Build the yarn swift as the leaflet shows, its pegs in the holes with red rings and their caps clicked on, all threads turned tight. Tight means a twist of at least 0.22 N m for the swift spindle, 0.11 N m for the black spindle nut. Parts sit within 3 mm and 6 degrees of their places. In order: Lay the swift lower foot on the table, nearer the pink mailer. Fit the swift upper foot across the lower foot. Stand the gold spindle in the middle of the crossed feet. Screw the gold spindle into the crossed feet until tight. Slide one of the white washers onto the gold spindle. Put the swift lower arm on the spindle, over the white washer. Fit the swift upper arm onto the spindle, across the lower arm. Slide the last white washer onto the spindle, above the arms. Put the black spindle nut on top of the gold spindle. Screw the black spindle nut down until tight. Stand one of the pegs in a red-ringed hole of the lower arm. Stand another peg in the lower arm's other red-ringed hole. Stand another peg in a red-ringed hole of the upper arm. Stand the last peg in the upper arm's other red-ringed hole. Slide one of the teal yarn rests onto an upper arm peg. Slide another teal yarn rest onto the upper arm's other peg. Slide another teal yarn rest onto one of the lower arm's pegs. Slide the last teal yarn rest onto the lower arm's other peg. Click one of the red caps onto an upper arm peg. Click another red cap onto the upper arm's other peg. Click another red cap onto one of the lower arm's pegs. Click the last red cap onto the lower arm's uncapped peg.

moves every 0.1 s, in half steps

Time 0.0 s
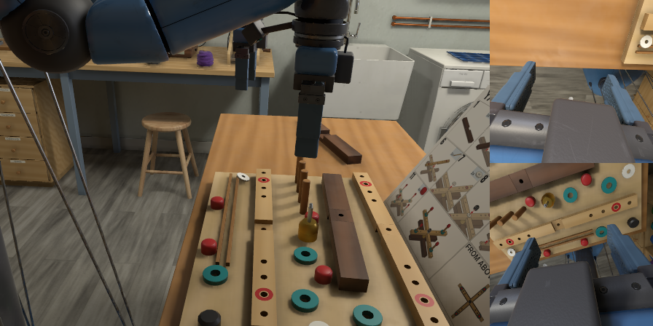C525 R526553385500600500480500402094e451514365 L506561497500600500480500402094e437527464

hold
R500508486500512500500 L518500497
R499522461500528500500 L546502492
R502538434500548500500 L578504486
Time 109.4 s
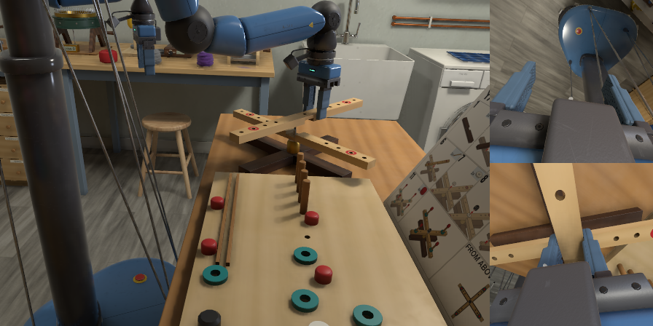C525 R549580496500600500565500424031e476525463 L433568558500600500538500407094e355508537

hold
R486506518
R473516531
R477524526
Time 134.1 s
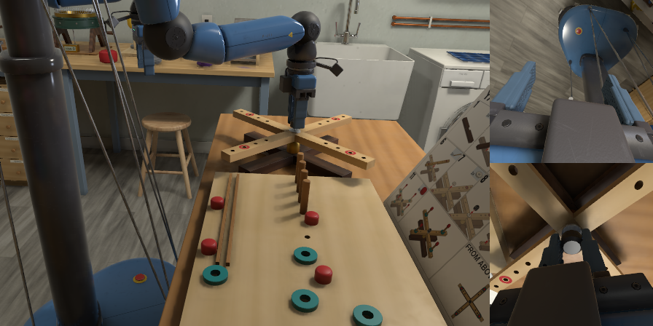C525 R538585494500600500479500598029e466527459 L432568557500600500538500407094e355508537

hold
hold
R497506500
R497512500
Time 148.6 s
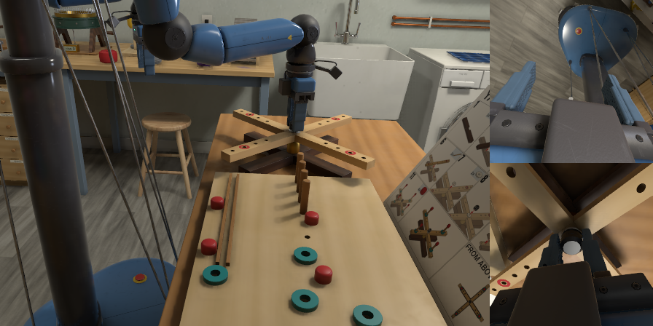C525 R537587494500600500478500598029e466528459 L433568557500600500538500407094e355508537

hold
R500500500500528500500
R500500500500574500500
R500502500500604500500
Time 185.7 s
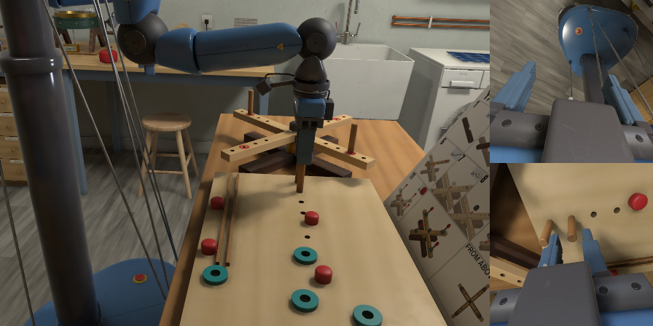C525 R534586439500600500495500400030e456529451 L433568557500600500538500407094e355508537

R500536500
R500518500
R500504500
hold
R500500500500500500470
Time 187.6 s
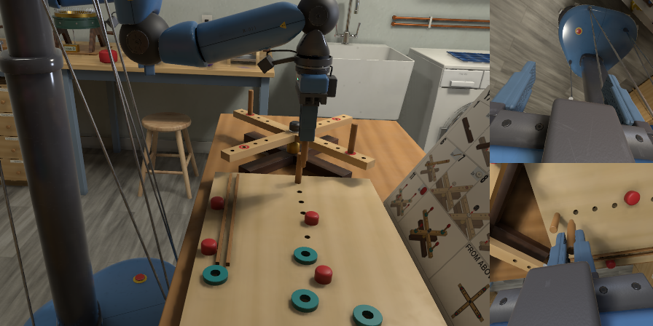C525 R536570442501600500497500400012e458529451 L433568557500600500538500407094e355508537

R542418583503486493500
R550448604501482492500
R556476615501480492500
R558494618503478493500
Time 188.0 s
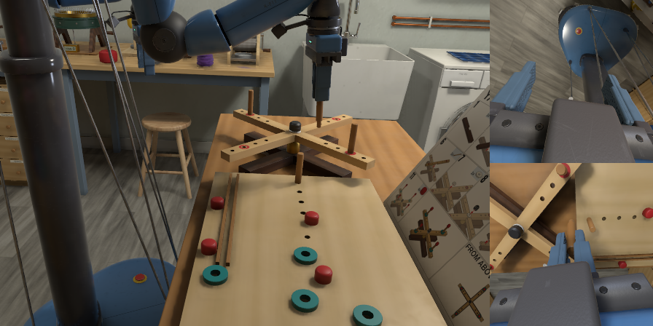C525 R546558464507600501510500401012e468528454 L433568557500600500538500407094e355508537

R556502620502478496500
R556508620500478500500
R556512620498480501500
R553514619500480503500
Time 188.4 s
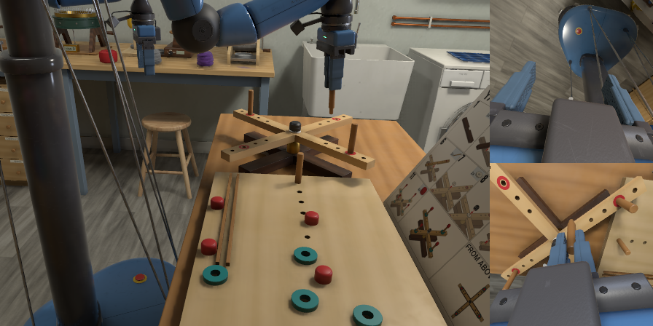C525 R558559490507600501526499403012e482523463 L433568557500600500538500407094e355508537

R552516618499478506500
R553518615497478507500
R551518609497480507500
R539514585499486506500
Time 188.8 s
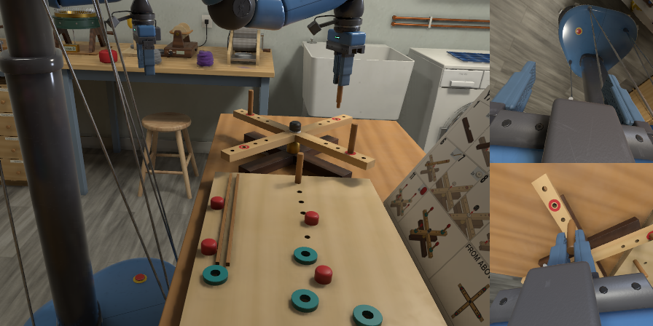C525 R568563513502600500540499408012e498512477 L433568557500600500538500407094e355508537

R525510559501490504500
R513506528
R503500508500498500500
hold
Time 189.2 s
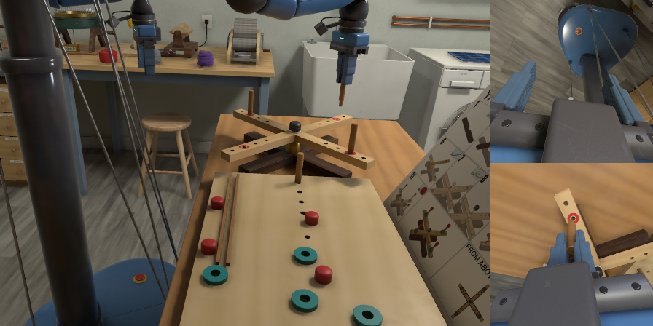C525 R572565524500600500545500411012e504506483 L433568558500600500538500407094e355508537

hold
hold
hold
R497516495
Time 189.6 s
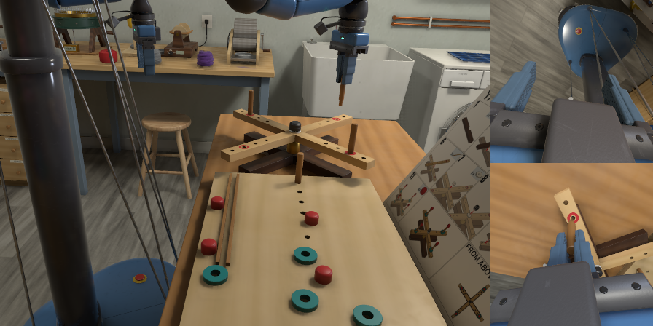C525 R572565524500600500545500411012e504506483 L433568557500600500538500407094e355508537

R491530491
R490530493
R494524495
R496520498
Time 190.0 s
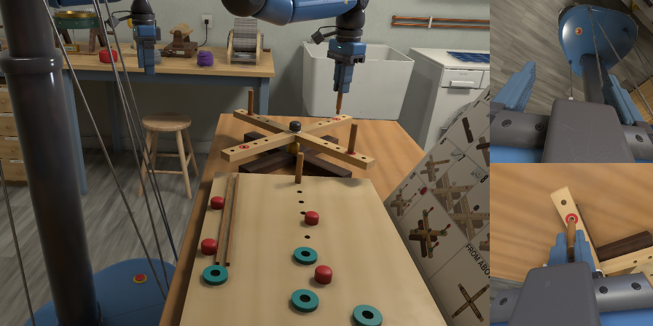C525 R571571522500600500545500411012e502508482 L433568557500600500538500407094e355508537

R500518500
R501514502
R500510500
R499506498
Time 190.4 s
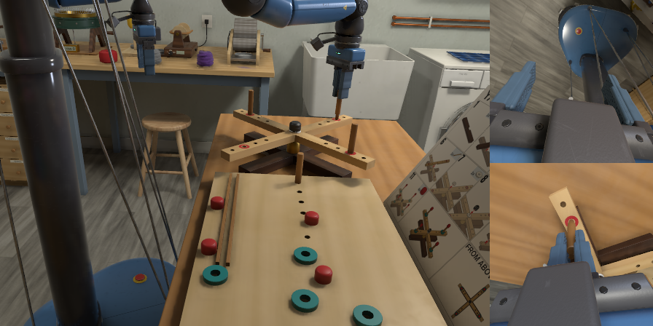C525 R571574522500600500545500411012e502508482 L433568557500600500538500407094e355508537

R495506496
R496504498
R501504502
hold
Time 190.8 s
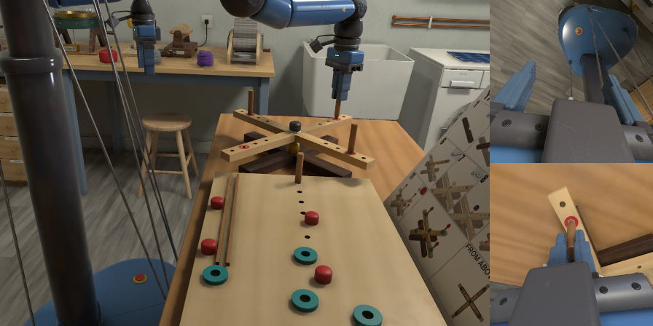C525 R570575522500600500545500411012e502508481 L433568557500600500538500407094e355508537

hold
hold
R498508501502498499500
R497516502
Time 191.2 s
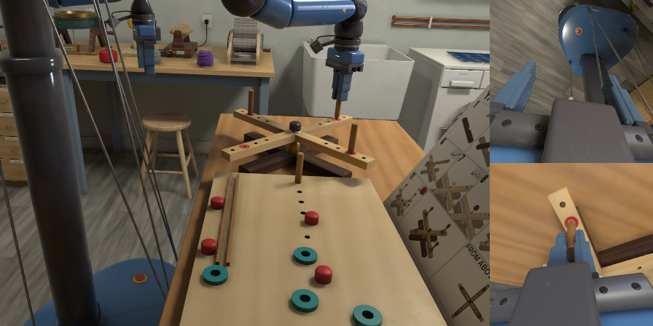C525 R570576522500600500546500411012e502508482 L433568557500600500538500407094e355508537

R498518501
R500514500
R499504498
R499492498
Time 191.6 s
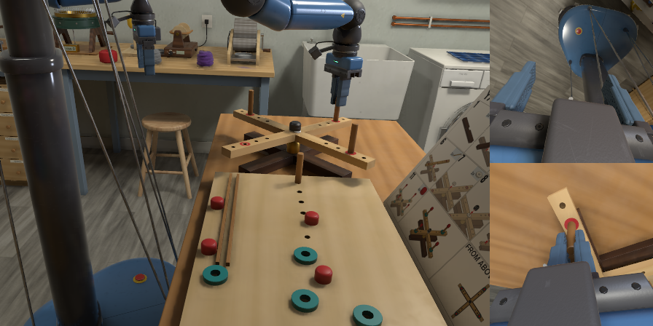C525 R570579522500600500546500411012e502508482 L433568557500600500538500407094e355508537

R499490498
R499494498500500500510
R499498498500500500503
hold
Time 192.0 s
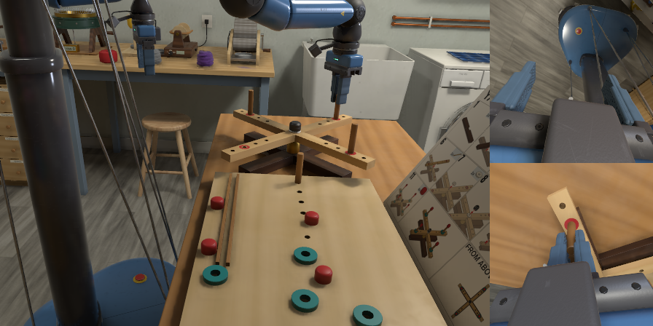C525 R570578522500600500546500411012e502509481 L433568557500600500538500407094e355508537

hold
R498498501498500501515
hold
hold
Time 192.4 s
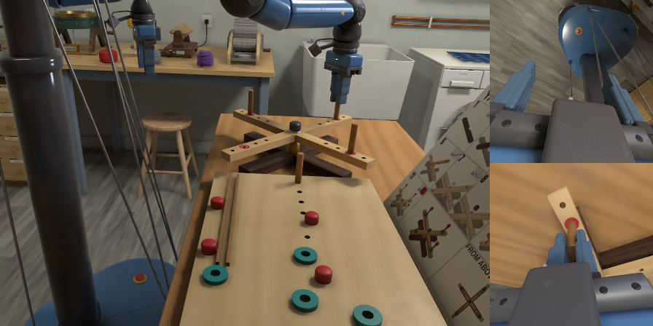C525 R570578522500600500546500411015e502508482 L433568557500600500538500407094e355508537

R500500500
hold
hold
hold
hold
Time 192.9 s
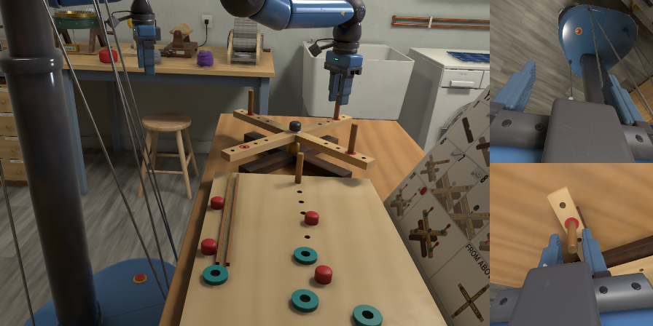C525 R570578522500600500546500411030e502508482 L433568557500600500538500407094e355508537

R499472498
R497444492
R485442469500506500500
R468456439500514500500
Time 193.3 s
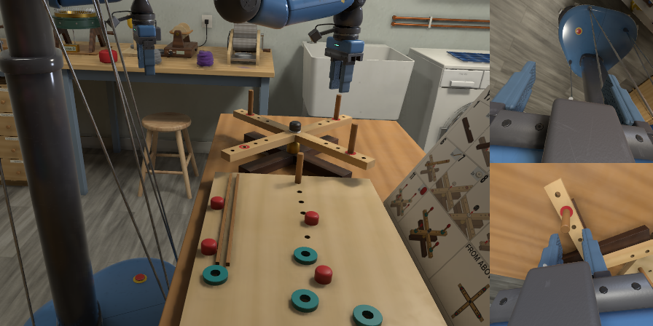C525 R567567518500600500543500410030e499511479 L433568558500600500538500407094e355508537

R456478411500518500500
R449498394500522500500
R445514389500524500500
R445524389498524501506
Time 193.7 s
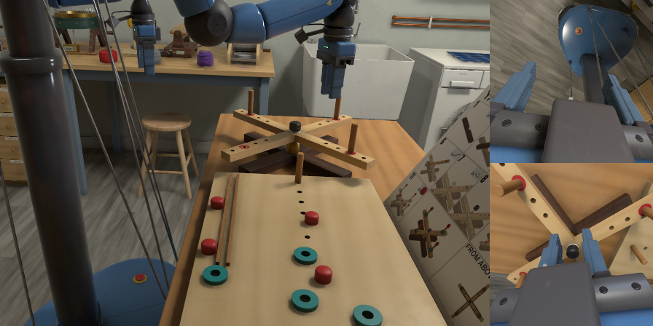C525 R557567495501600500528500404030e485521466 L433568557500600500538500407094e355508537

R445530389500524503500
R446530391498522501500
R446532394498522501500
R447532395500522500500
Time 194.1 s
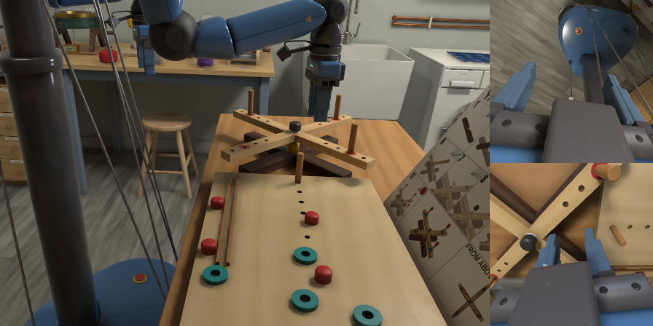C525 R545574470500600501511501401036e470527456 L433568557500600500538500407094e355508537

R450530396500522500500
R452528402498522501500
R462522424497516500500
R474516450497510500500
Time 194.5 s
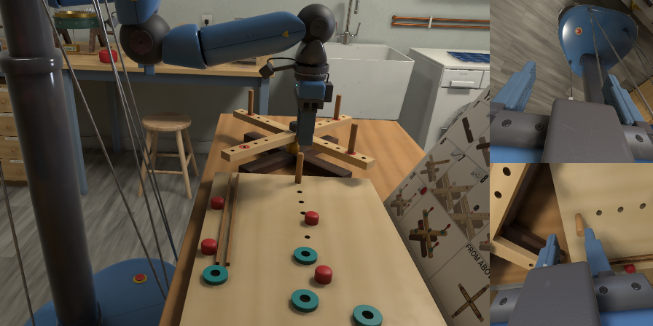C525 R536579451500600501497501400036e457529452 L433568557500600500538500407094e355508537

R487508475498506501500
R497502492
hold
hold
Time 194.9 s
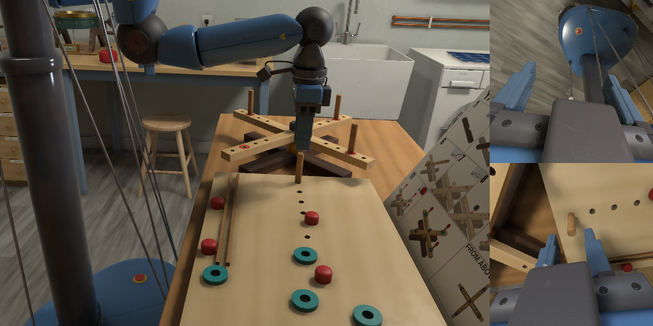C525 R535580449500600500495500400036e455529452 L433568557500600500538500407094e355508537

R500526500
R500550500
R500548500
R500534500
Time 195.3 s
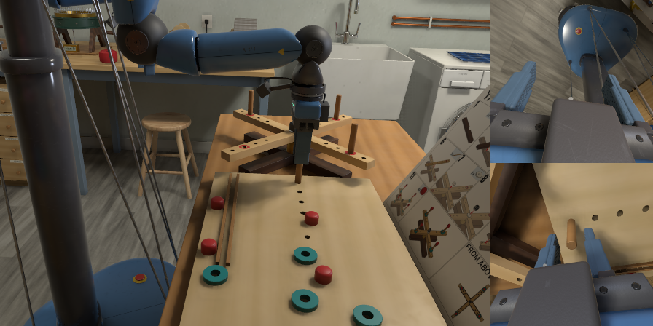C525 R535589449499600500495500400036e455529452 L433568557500600500538500407094e355508537

R500518500
hold
hold
R500500500500500500464
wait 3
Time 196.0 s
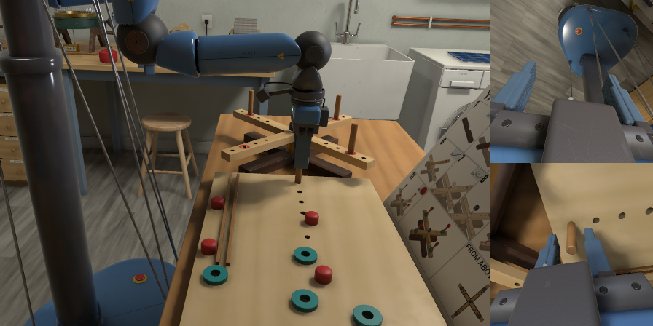C525 R535591449500600500495500400036e455529452 L433568557500600500538500407094e355508537

hold
hold
hold
hold
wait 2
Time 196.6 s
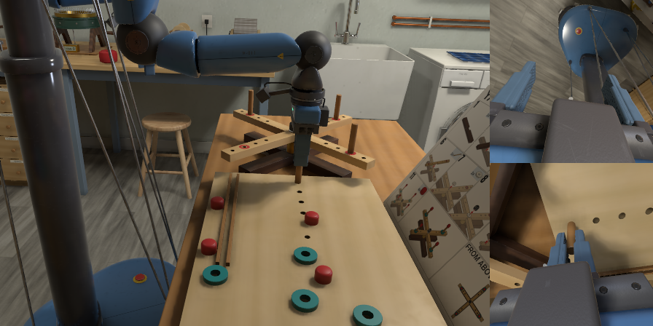C525 R535591449500600500495500400012e455529452 L433568557500600500538500407094e355508537

R500486500
R498472501
R497466502
R492464506500498500500
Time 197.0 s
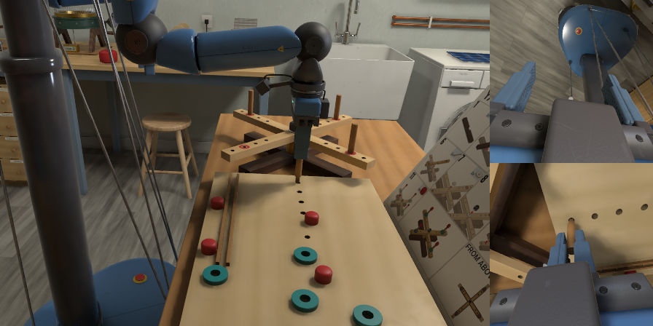C525 R535587449500600500495500400012e455529452 L433568557500600500538500407094e355508537

R474452519500494500500
R452440532500490500500
R434436542500488500500
R426434551501486502500
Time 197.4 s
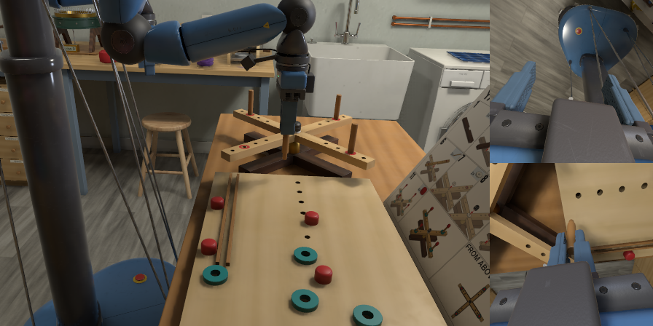C525 R525573456500600500501500400012e446529452 L433568557500600500538500407094e355508537

R422440553501486502500
R426454548501488502500
R447480536501490502500
R469502522501492502500
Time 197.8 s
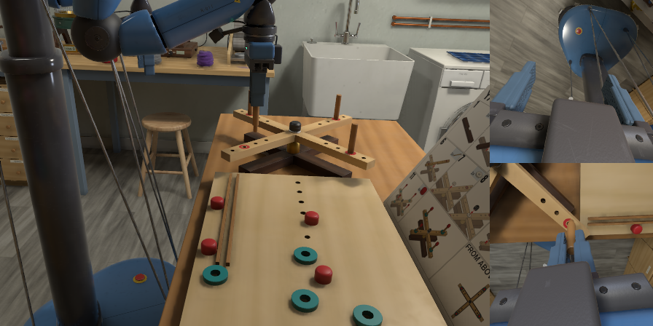C525 R510564466500600500511500401012e436527448 L432568557500600500538500407094e355508537

R485508510
hold
R498500501
hold
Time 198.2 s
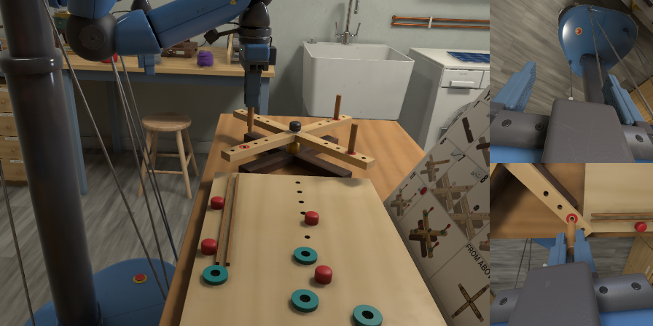C525 R508565467499600500512500401012e434527447 L433568557500600500538500407094e355508537

hold
hold
R492514499
R486528498
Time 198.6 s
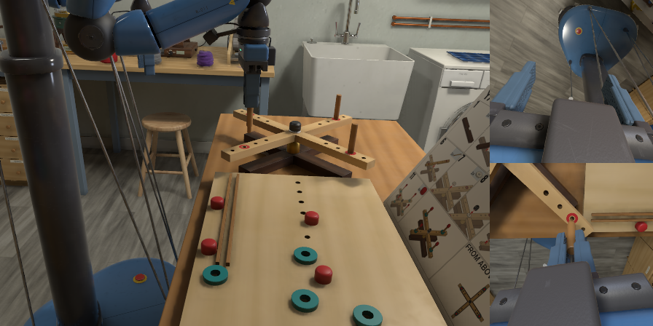C525 R507566467499600500512500401012e433526447 L433568557500600500538500407094e355508537

R486530498
R490524497
R496520498
R500518500
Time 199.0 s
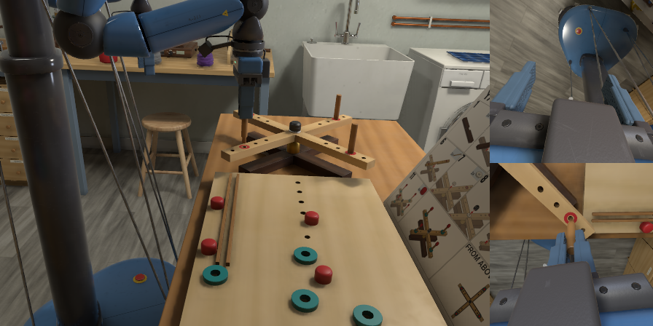C525 R505572466500600500512500401012e429526446 L433568557500600500538500407094e355508537

R501514502
R501510502
R501508502
R501506502
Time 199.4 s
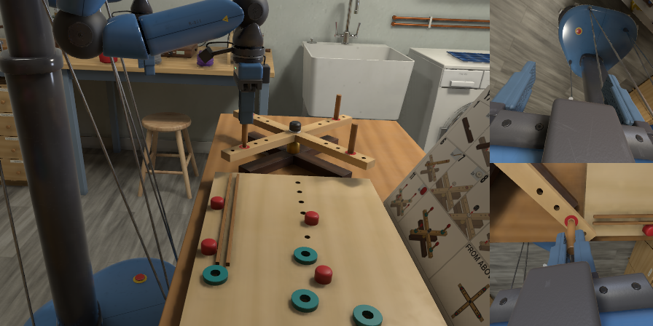C525 R505574467500600500512500401012e429525446 L433568557500600500538500407094e355508537

R500504500
R500504500
hold
hold
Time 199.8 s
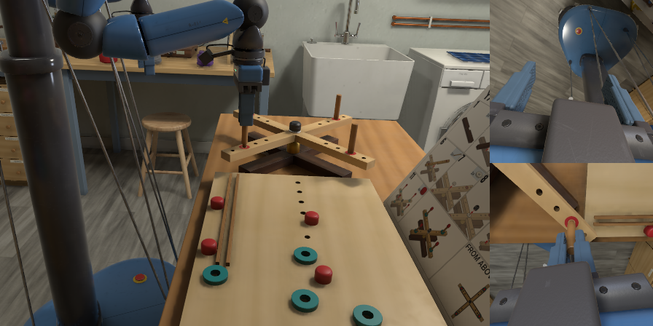C525 R505575467500600500512500401012e429525445 L433568557500600500538500407094e355508537

hold
hold
R499508498
R500518497
R502520499
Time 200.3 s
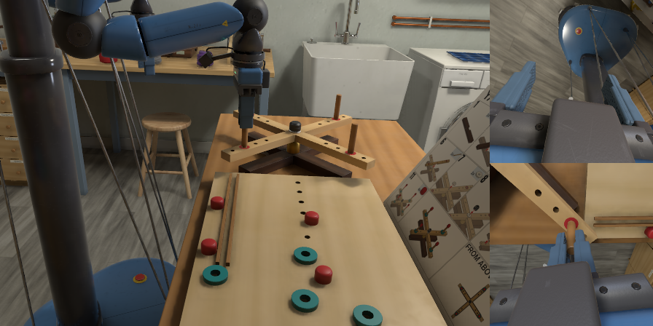C525 R505577467500600500512500401012e429525446 L433568557500600500538500407094e355508537

R500514500
R501502502499498498500
R501494502
R501492502500500500500
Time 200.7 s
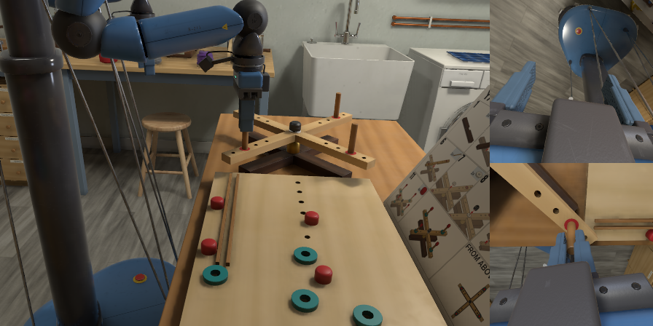C525 R506578467500600500513500401012e429525445 L433568557500600500538500407094e355508537

R501494502500500500510
R500496500500500500503
hold
hold
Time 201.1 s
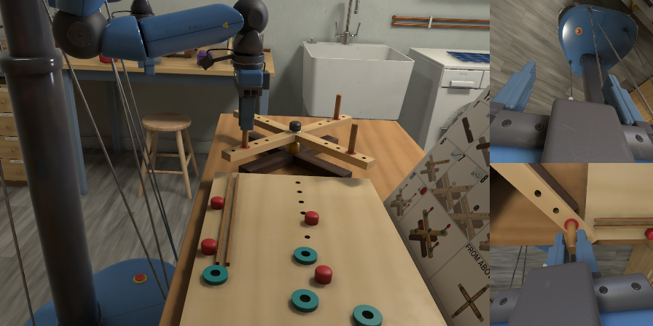C525 R506578467500600500513500401022e429525445 L433568557500600500538500407094e355508537

R500500500500500500508
hold
hold
hold
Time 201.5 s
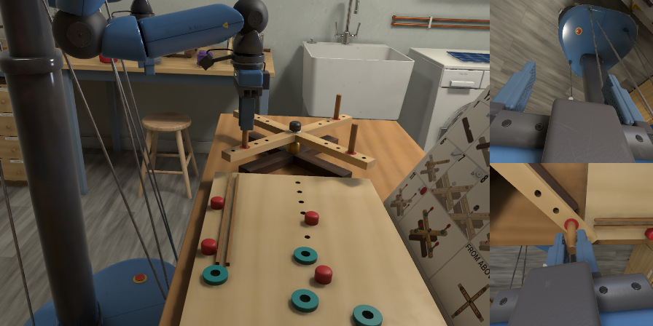C525 R506578467500600500513500401024e429525445 L433568557500600500538500407094e355508537

hold
hold
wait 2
R500472500
R503444493500502500500
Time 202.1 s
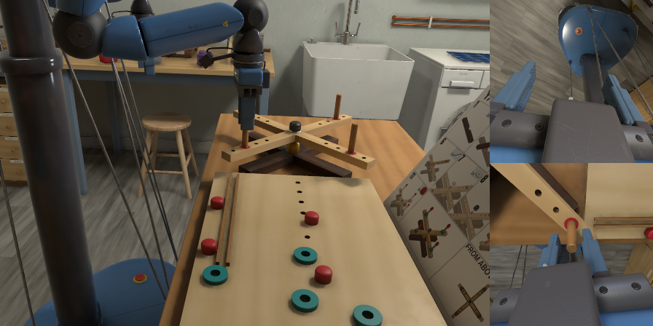C525 R506575467500600500513500401030e429526445 L433568557500600500538500407094e355508537

R514438468499510498500
R527448439498520497500
R540466412498526497500
R546486393497530495500
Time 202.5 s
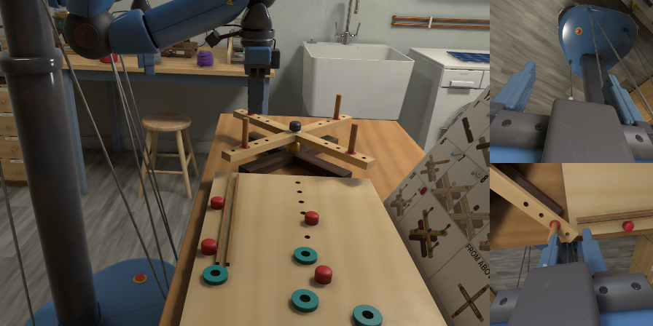C525 R511564454502600499500499400030e434527451 L432568557500600500538500407094e355508537

R548502389497534495500
R545508394497532495500
R534508417497524495500
R526508440498518497530
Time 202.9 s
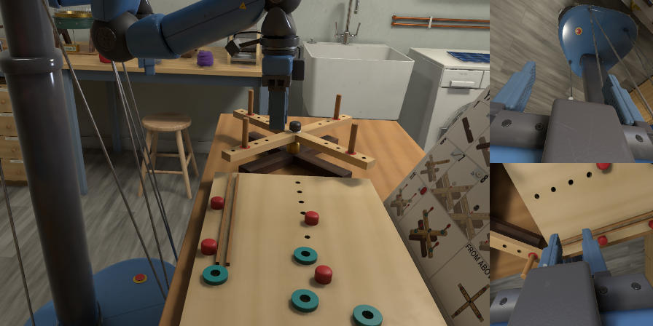C525 R521565433505600497477498403030e444528454 L433568557500600500538500407094e355508537

R521508450498514497500
R517510448498516497500
R521516426498526497500
R521522402499538496500
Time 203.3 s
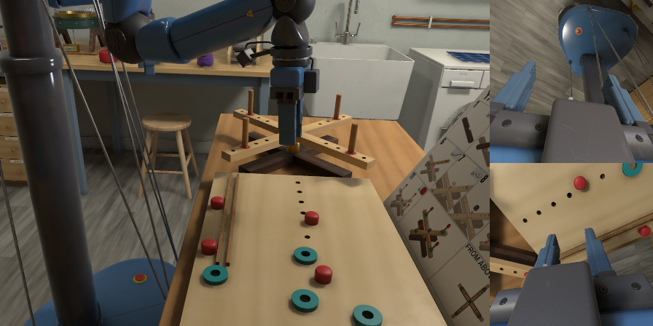C525 R526567419507600495463498407044e451529453 L432568558500600500538500407094e355508537

R506530388502546496500
R486536384503552498500
R465538392503558498500
R444540402504560499500
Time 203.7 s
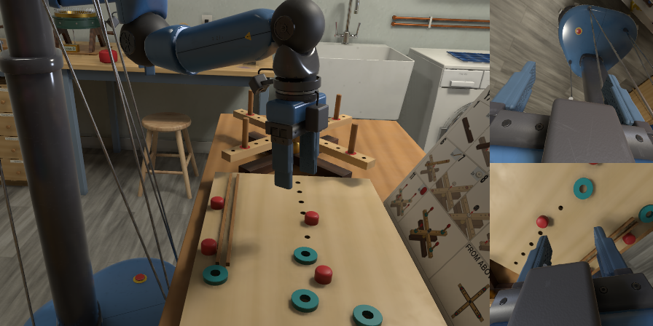C525 R524575395507600495430502429060e458528447 L433568557500600500538500407094e355508537

R425544413506560501500
R415544423505558504500
R407542436505556507500
R408538448505552507500
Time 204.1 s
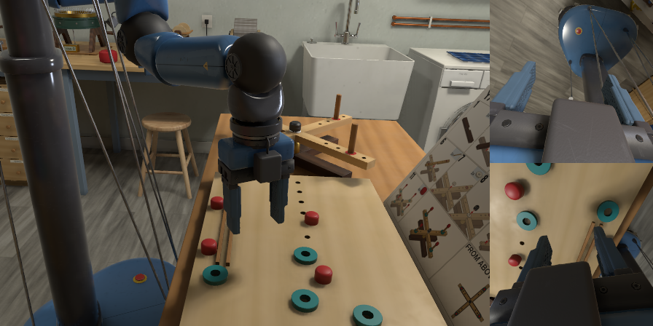C525 R506585377503600498406502466060e458528444 L433568557500600500538500407094e355508537

R427530464503540505500
R449520477502526503500
R473510490500514503500
hold
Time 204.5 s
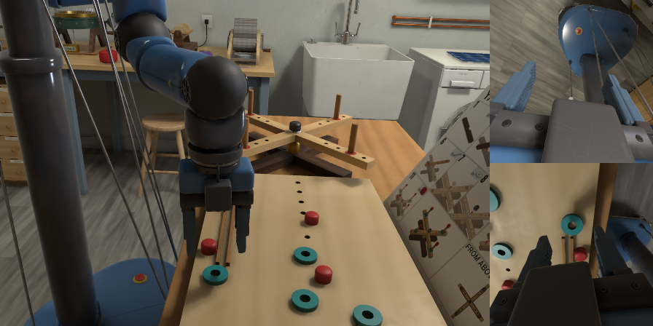C525 R494590371500600500401500488060e458528442 L433568557500600500538500407094e355508537

hold
hold
R500532500
R500560500
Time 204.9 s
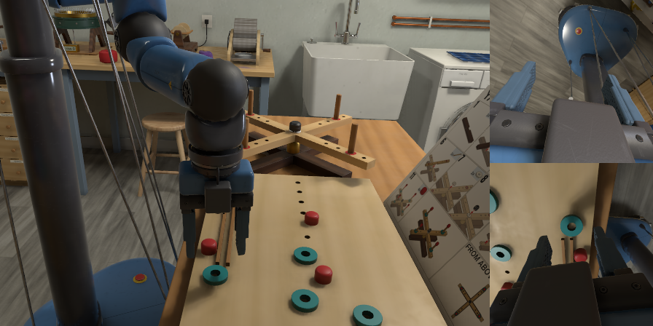C525 R494590371500600499401500488060e458528442 L433568557500600500538500407094e355508537

R500558500
R502542499
R501522502
hold
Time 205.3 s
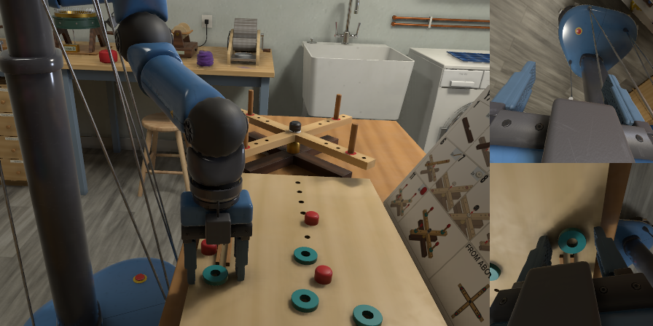C525 R494602371500600500401500488060e458528441 L433568557500600500538500407094e355508537

hold
R500500500502500499460
R500500500502500499460
R500500500500500500460
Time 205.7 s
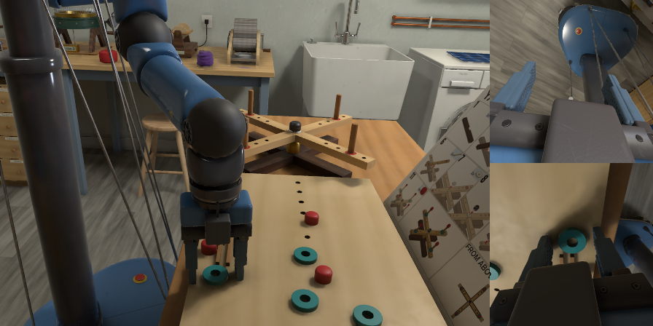C525 R494602371501600500401501488050e458528441 L433568557500600500538500407094e355508537

R500500500500500500460
R500500500500500500462
hold
hold
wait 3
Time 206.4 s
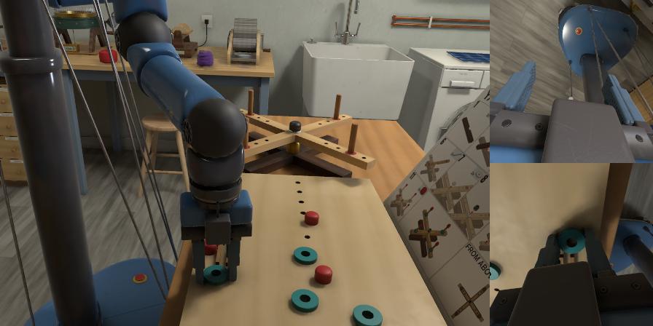C525 R494602371500600500401500488037e458528441 L433568557500600500538500407094e355508537

R505474507500496500500
R513446515500490500500
R536434536501474502500
R556434558501460502500
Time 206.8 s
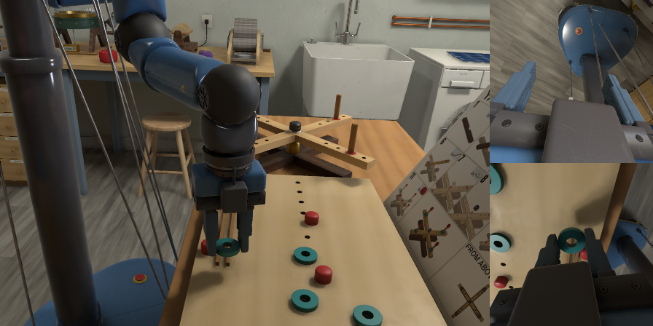C525 R500591377500600500404500473037e457528444 L433568557500600500538500407094e355508537

R558450564500458500500
R552466556502460499500
R539478541502470499500
R528486532500478500500
